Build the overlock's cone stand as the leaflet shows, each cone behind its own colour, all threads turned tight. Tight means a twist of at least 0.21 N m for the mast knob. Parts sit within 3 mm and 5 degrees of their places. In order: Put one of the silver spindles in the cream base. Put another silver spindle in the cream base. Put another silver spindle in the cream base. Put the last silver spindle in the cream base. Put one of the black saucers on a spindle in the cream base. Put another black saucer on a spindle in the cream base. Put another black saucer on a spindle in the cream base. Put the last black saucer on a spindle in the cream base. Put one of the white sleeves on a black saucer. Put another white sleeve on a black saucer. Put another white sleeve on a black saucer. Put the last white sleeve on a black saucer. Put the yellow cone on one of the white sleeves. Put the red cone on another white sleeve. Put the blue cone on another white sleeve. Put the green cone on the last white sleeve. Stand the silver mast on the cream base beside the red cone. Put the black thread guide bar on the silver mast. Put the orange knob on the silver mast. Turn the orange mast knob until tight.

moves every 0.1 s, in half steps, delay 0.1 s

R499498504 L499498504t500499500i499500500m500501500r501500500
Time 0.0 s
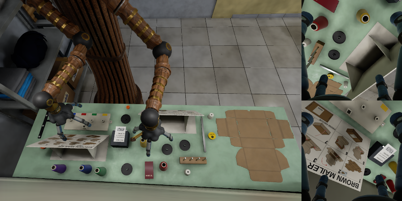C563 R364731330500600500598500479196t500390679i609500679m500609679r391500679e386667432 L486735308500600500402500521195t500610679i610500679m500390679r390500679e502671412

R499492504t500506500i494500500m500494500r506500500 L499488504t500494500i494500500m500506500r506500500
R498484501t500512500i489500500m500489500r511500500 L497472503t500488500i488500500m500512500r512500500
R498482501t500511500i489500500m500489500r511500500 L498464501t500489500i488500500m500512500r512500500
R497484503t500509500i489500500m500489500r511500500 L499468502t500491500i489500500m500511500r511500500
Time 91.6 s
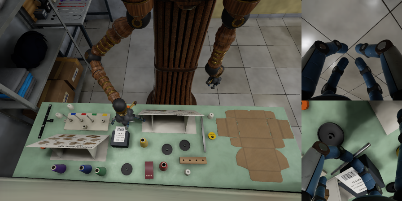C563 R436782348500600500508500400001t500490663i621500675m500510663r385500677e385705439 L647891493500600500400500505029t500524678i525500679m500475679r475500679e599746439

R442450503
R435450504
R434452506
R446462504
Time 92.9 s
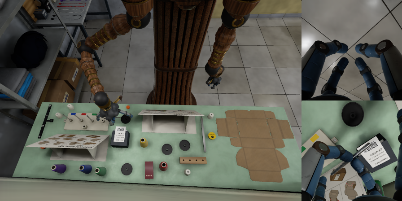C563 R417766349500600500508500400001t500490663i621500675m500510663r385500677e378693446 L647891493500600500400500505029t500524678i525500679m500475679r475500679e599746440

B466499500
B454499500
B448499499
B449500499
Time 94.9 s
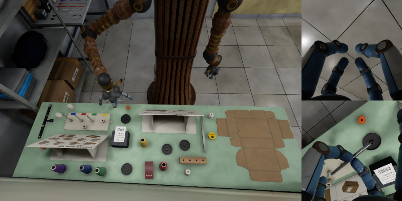C563 R416766381500600500522500403001t500490663i621500675m500510663r385500677e377689477 L648891526500600500400500506029t500524678i525500679m500475679r475500679e600746472

R480500491500466500500
R482500492500466500500
R480500491497466501500t500505496i497500501
R482500492497466501500
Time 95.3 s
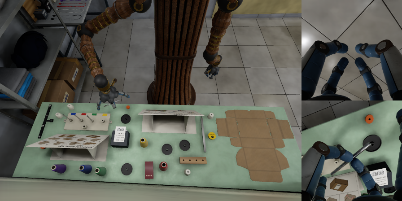C563 R411767379500600500547500412001t500490663i620500676m500510663r385500677e373684475 L648891526500600500400500506029t500524678i525500679m500475679r475500679e600746472

R482500492500466500500
R482500492500466500500i498500501
R480500491500466500500
R480500491500466500500
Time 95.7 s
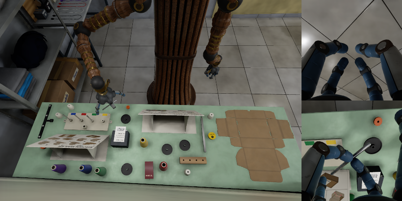C563 R406767377500600500569500428001t500490663i617500677m500510663r385500677e371678472 L648891526500600500400500506029t500524678i525500679m500475679r475500679e600746472

R482500492499466502500
R482500492499466502500
R482500492500466500500e490474487
R480500491500466500500e490474487
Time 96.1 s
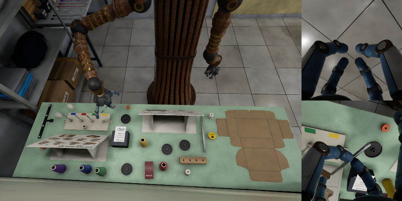C563 R402768375500600500584500446001t500490663i616500677m500510663r385500677e369675470 L648891526500600500400500506029t500524678i525500679m500475679r475500679e600746472

R480500491498466499500e492476488
R482500492498466499500e493480490
R480498491499466502500
R482500492499468502500
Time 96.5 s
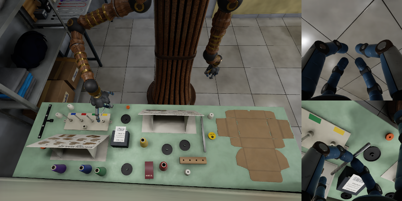C563 R397769372500600500596500474001t500490663i616500677m500510663r385500677e367668467 L648891526500600500400500506029t500524678i525500679m500475679r475500679e600747472

R485500494500472500500
R488500497500480500500
R493498497498486499500
hold
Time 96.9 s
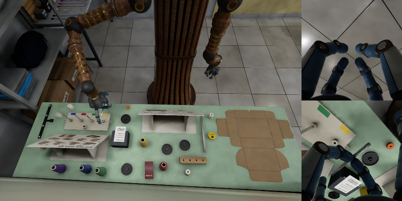C563 R393769370500600500600500493001t500490663i616500677m500510663r385500677e367666466 L648891526500600500400500506029t500524678i525500679m500475679r475500679e600747472

hold
R501498503499500502500
hold
hold
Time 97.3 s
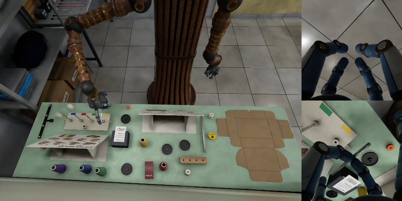C563 R393769370500600500600500495001t500490663i616500677m500510663r385500677e367666466 L648891526500600500400500506029t500524678i525500679m500475679r475500679e600747472

hold
hold
hold
R503496503
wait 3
R504520502
